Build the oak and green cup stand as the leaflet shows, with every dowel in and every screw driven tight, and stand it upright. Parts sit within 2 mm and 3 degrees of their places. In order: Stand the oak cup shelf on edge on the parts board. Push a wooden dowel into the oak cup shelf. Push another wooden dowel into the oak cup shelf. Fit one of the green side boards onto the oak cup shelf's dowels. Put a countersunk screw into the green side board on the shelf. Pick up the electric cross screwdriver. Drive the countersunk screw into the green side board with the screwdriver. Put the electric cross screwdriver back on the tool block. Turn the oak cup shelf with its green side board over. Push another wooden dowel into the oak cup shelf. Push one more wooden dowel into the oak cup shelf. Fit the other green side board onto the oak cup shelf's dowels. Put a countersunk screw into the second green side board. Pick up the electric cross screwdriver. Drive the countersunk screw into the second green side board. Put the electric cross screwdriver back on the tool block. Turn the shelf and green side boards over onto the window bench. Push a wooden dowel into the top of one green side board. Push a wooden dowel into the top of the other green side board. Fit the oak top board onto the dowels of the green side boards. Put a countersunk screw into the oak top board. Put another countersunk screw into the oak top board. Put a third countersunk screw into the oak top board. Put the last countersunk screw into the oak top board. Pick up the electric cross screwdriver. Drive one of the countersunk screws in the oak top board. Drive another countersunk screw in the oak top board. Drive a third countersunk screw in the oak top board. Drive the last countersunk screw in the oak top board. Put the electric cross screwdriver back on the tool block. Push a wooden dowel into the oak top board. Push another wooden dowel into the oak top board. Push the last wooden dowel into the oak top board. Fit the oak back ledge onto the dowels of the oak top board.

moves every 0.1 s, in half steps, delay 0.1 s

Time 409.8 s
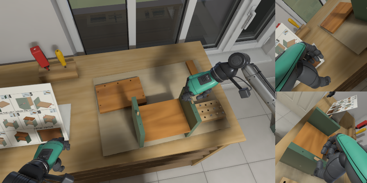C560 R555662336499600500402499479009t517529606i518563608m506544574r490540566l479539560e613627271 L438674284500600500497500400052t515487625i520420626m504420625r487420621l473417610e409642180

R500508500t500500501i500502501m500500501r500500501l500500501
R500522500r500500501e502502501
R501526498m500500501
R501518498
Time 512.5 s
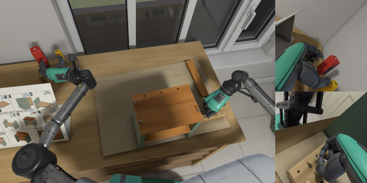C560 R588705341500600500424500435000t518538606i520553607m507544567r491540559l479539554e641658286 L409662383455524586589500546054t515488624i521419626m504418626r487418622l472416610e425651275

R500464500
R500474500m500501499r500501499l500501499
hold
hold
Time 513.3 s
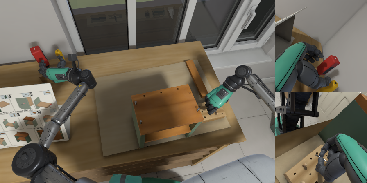C560 R587697341498600494421495439000t518538606i520553607m507545564r490541558l478541552e641656287 L409662383455524586589500546054t515488624i521419626m504418626r487418622l472416610e425651275

R491472506472528513500
R491474506472528513500
R489474505471528512500e495498504
R489472505471528512500
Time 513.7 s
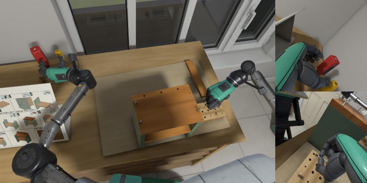C560 R584691342486596476412477460000t518538606i520553607m507545564r490541558l478541552e638657289 L409662383455524586589500546054t515488624i521419626m504418626r487418622l472416610e425651275

R491472506472528513500
R492474504472528513500
R492474504472528513500
R491474503472528513500
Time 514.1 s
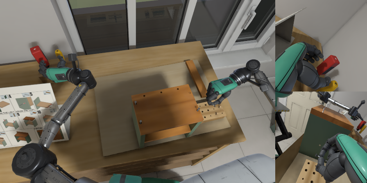C560 R582685342471587461408463484000t518538606i520553607m507545564r490541558l478541552e638657289 L409662383455524586589500546054t515488624i521419626m504418626r487418622l472416610e425651275

R491474503472528513500
R491474503471528512500
R491476503471528512500
R492474502472528513500
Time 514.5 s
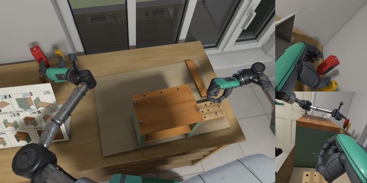C560 R579679343455575451412455511000t518538606i520553607m507545564r490541558l478541552e640660286 L409662383455524586589500546054t515488624i521419626m504418626r487418622l472416610e425651275

R492474502472530513500e525508473
R492474502472530513500e526508472
R492474502472528513500e526510472
R490478501470528514500e524516468
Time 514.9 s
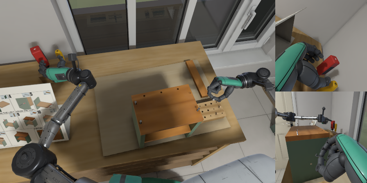C560 R577673343439560449421452539000t518538606i520553607m507545564r490541558l478541552e645662281 L409662383455524586589500546054t515488624i521419626m504418626r487418622l472416610e425650275

R492476502470528514500e520524465
R490474501472528513500e518526462
R490476501472528513500t500503499i500496498r500501499e516528460
R490474501472530513500e516524458
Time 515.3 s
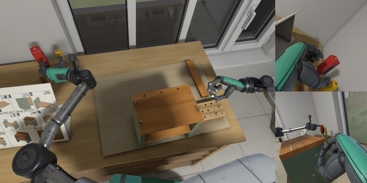C560 R574668344424543451435457563000t518538606i520553607m507545564r490542558l478541552e649666274 L409662383455524586589500546054t515488624i521419626m504418626r487418622l472416610e425651275

R491476499472530513500e513524458
R489474498472528513500e517514459
R489476498471528512500e522504462
R488474500471528512500e522500462
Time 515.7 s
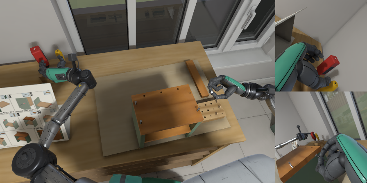C560 R572662344412527461454467582000t518538606i519552608m507545564r490542557l478541552e652670266 L409662383455524586589500546054t515488624i521419626m504418626r487418622l472416610e425650275

R488474500472528513500e517504463
R489474498472528513500e519498464
R489474498472528513500e524484468
R485476497475526512500
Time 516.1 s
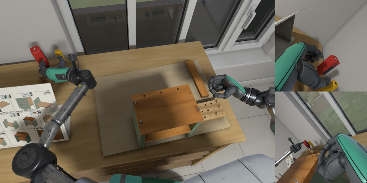C560 R569656345404512476475483595000t518538606i519552608m507545564r490542557l478541552e657670258 L409662383455524586589500546054t515488624i521419626m504418626r487418622l472416610e425651275

R482480498477524509500
R478484497481518507500
R475486498487514506500
R468492498489510505500
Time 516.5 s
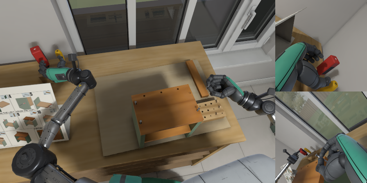C560 R565651345401503490490496599000t518538606i519552608m507545564r490542557l478541552e661664255 L409662383455524586589500546054t515488624i521419626m504418626r487418622l472416610e425650275

R465496499493506503500
R461498498
R459500497
R460500500
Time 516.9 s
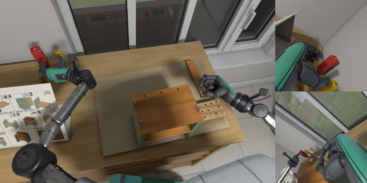C560 R558651344400501494494500600000t518538606i519552608m507545564r490542557l478541552e661661258 L409662383455524586589500546054t515488624i521419626m504418626r487418622l472416610e425650275

R462500499
R477500499
hold
Rt500503499i501495497
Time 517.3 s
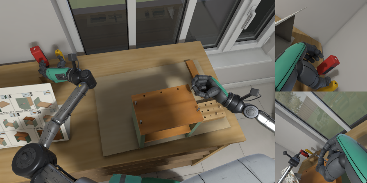C560 R551651344400501494494500600000t518538606i519552608m507545564r490542557l478541552e660658263 L409662383455524586589500546054t515488624i521419626m504418626r487418622l472416610e425650275

R501500498
hold
R500508500
R500518500
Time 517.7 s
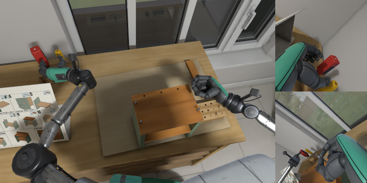C560 R551651344400501494494500600000t518538606i519552608m507545564r490542557l478541552e660658263 L409662383455524586589500546054t515488624i521419626m504418626r487418622l472416610e425650275

R500524500
R503522499
R501518498
R500512500
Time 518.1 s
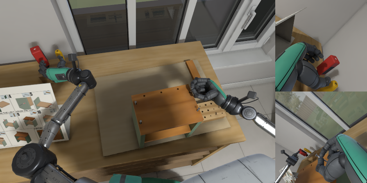C560 R551655344400501494494500600000t518538606i519552608m507545564r490542557l478541552e659662262 L409662383455524586589500546054t515488624i521419626m504418626r487418622l472416610e425650275

R500510500
R500508500
R500508500
R500510500
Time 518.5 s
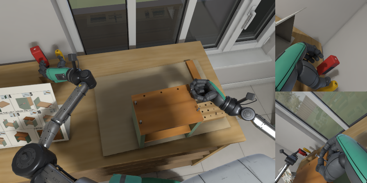C560 R551657344400501494494500600000t518538606i519552608m507545564r490542557l478541552e658664261 L409662383455524586589500546054t515488624i521419626m504418626r487418622l472416610e425650275

R501510498
R501508498
hold
R500502500
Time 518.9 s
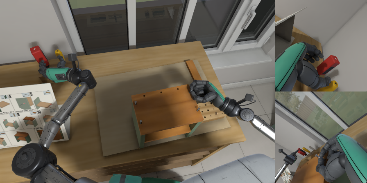C560 R551660344400501494494500600000t517538606i519552608m507545564r490542557l478541552e658666260 L409662383455524586589500546054t515488624i521419626m504418626r487418622l472416610e425650275

hold
hold
hold
Rt500501500i500498499
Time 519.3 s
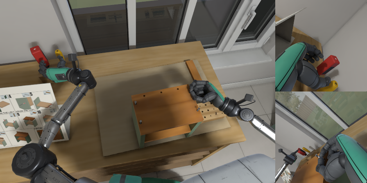C560 R551660344400501494494500600000t517538606i519552608m507545564r490542557l478541552e658666260 L409662383455524586589500546054t515488624i521419626m504418626r487418622l472416610e425650275

Rt500499500i500501500
hold
Rt500498500i500502500
Rt500496500i499505500m500500502r500499501l500500501
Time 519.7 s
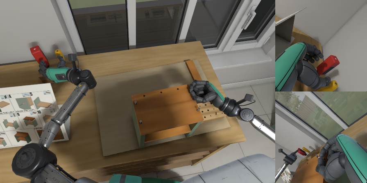C560 R551660344400501494494500600000t517537606i519553608m507545564r490542557l478541552e658666260 L409662383455524586589500546054t515488624i521419626m504418626r487418622l472416610e425650275

Rt500491500i499511500m500499505r500499502l500500503
Rt500493500i499510500m500500504r500498506l500499503
Rt500496500m500499506l501497504
Rm500499505r500500504l501498503
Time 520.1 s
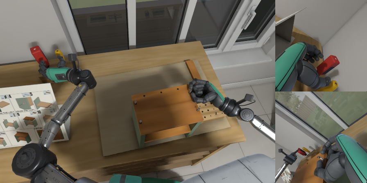C560 R551660344400501494494500600009t517529606i518564608m507544569r490540561l478540555e658666260 L409662383455524586589500546054t515488624i521419626m504418626r487418622l472416610e425650275

Rm500499505r500501503l501499503
R503498499r500500502
R510496499r500500502l500500502
R517494499
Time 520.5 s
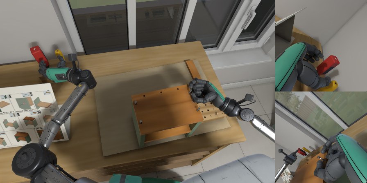C560 R552659344400501494494500600009t517529606i518565608m507543574r490540565l479539558e658666260 L409662383455524586589500546054t515488624i521419626m504418626r487418622l472416610e425650275

R519494500
R526492500
R537486503
R548482503
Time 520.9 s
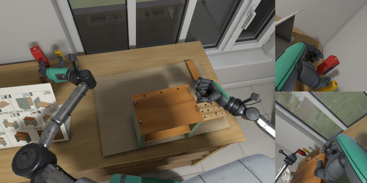C560 R556658344400501494494500600009t517529606i518565608m507543574r490541566l479538559e659667258 L409662383455524586589500546054t515488624i521419626m504418626r487418622l472416610e425650275

R557478501e515488474
R545484501
R521492502
hold
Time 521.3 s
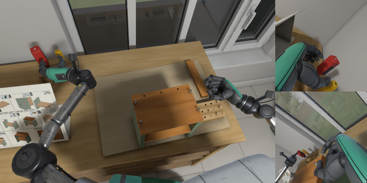C560 R566655345400501494494500600009t517529606i518565608m507543574r490541566l479539559e661665253 L409662383455524586589500546054t515488624i521419626m504418626r487418622l472416610e425650275

hold
hold
hold
R516504508509494482500 L468512508
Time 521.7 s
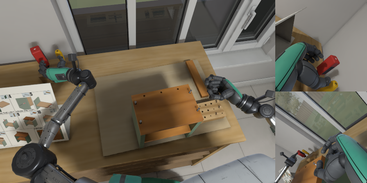C560 R566655345400501494494500600009t517529606i518565608m507543574r490541566l479539559e661665253 L409662383455524586589500546054t515488624i521419626m504418626r487418622l472416610e425650275

R533508519516486465500 L436526518e501512496
R541510525520482455500 L418534523e504518501
R538512525520480455500 L424534522e506516502
R538510522521480457500 L452520511e503508502
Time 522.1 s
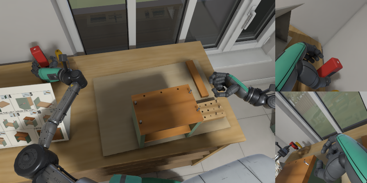C560 R573658349404526486483492598009t517529606i518565608m507543574r490541566l479539559e662662256 L396667387455524586589500546054t515488624i521419626m504418626r487418622l472416610e425652275

R537510520521480457500 L482506502
R537512520522480455500
R536512521521482454500
R536512521520482455500
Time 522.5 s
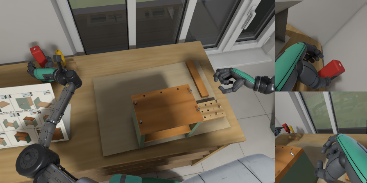C560 R581661353420557480465484592009t517529606i518565608m507543574r490541566l479539559e660658263 L392669388455524586589500546054t515488624i521419626m504418626r487418622l472416610e426654275

R535512520521482457500
R533514519521480457500
R533514519521482454500
R533514519521482454500e491472525
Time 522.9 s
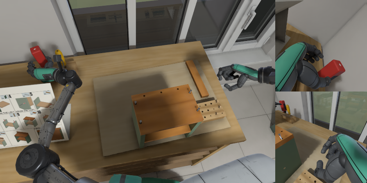C560 R589665357445581481448485584009t517529606i518565608m507543574r490541566l479539559e657654270 L392669388455524586589500546054t515488624i521419626m504418626r487418622l472416610e426654275

R533514519521482457500e493470522
R533514519521480457500e491476521
R534516518521480457500
R532516516520482455500
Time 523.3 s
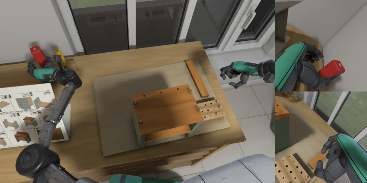C560 R596669361472595488435490575009t517529606i518565608m507543574r490541566l479539559e655649275 L392669388455524586589500546054t515488624i521419626m504418626r487418622l472416610e426653276

R531516515520484458500
R519510510513488473500
hold
hold
